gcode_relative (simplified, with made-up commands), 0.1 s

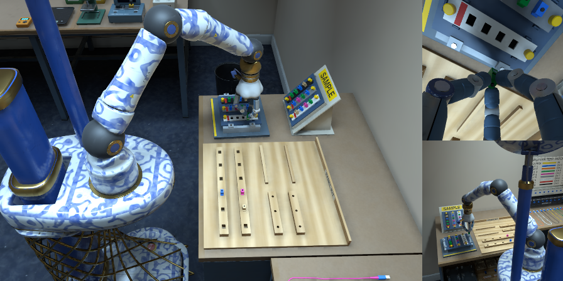R 486 292 109, 3 -1 -100, 100 5 3, 9, tips 0 -11 146, 11 6 147, -13 6 147. Base. Camera 349 -694 962, 0 70 -71, 100 -1 -1

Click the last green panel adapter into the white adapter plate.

G91 G1 X2.3 Y11.6 Z-2.9 A0.0 B0.0 C0.0 S0.0
